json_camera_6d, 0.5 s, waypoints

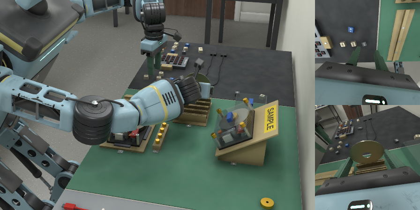R 129 -58 1452, 22 -9 97, 97 12 -20, 93. L -11 -131 1575, 1 86 51, -47 45 -75, 41. Base. Camera 765, 0 -86 -51
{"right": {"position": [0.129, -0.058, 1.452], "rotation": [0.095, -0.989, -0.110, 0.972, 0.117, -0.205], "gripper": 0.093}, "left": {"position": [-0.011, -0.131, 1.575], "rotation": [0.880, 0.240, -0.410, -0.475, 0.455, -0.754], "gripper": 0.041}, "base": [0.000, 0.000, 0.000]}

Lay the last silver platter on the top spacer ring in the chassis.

{"right": {"position": [0.129, -0.121, 1.414], "rotation": [0.097, -0.988, -0.118, 0.972, 0.119, -0.203], "gripper": 0.083}, "left": {"position": [-0.011, -0.131, 1.575], "rotation": [0.880, 0.239, -0.410, -0.475, 0.455, -0.753], "gripper": 0.041}, "base": [0.000, 0.000, 0.000]}
